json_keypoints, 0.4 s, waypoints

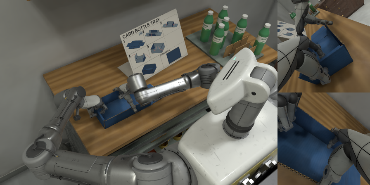R 617 -8 47, -13 0 -99, 99 -3 -13, 104, tips 6 -30 124, 29 153 107, 8 109 135, -18 155 107. L 637 141 44, 3 -14 -99, 4 99 -14, 3, tips 17 -35 122, 24 -57 120, 6 -51 68, -11 -46 60. Base. Camera -124 428 1115, 54 -38 -75, -56 -83 1
{"right": {"points": [632.9, -8.1, 166.3, 555.8, -5.9, 55.6, 678.4, -9.6, 39.2], "thumb": [6.3, -30.2, 123.8], "index": [28.7, 153.1, 106.9], "middle": [7.6, 109.0, 135.3], "ring": [-17.9, 155.1, 107.1]}, "left": {"points": [633.3, 157.5, 162.8, 637.1, 152.3, 42.4, 636.3, 129.9, 45.5], "thumb": [17.2, -35.4, 122.2], "index": [23.7, -57.1, 119.9], "middle": [6.5, -51.4, 67.8], "ring": [-10.7, -46.3, 59.9]}, "base": [0.0, 0.0, 0.000]}

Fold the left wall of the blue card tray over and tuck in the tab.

{"right": {"points": [637.0, -8.4, 154.4, 557.0, -6.2, 45.7, 679.0, -10.1, 26.1], "thumb": [6.3, -32.6, 122.6], "index": [25.6, 142.6, 116.9], "middle": [7.5, 111.1, 134.3], "ring": [-19.4, 146.0, 115.0]}, "left": {"points": [635.5, 153.9, 160.4, 635.7, 157.7, 40.0, 635.3, 135.6, 41.3], "thumb": [17.2, -34.4, 122.1], "index": [21.5, -57.2, 119.9], "middle": [6.5, -50.9, 68.3], "ring": [-10.7, -45.9, 60.5]}, "base": [0.0, -0.1, 0.000]}
